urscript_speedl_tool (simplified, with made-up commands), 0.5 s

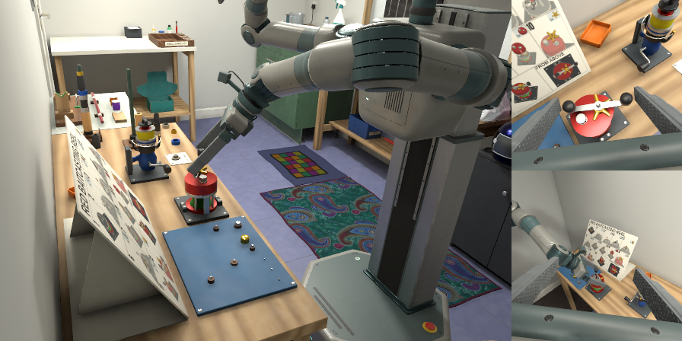R -32 78 1239, -28 42 -86, -90 20 39, 128. L -123 440 944, -64 77 1, 3 0 100, 126. Base. Camera 575, 2 45 89, 100 -5 0

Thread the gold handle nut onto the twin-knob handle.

right: speedl(in_tool([0.000, 0.000, 0.000, 0.00, 0.00, 0.00]), a=5)
right: rq_move(0)
left: speedl(in_tool([-0.001, -0.073, -0.086, 0.36, -0.33, -0.52]), a=5)
left: rq_move(84)
set_base([0.000, 0.000, 0.000])
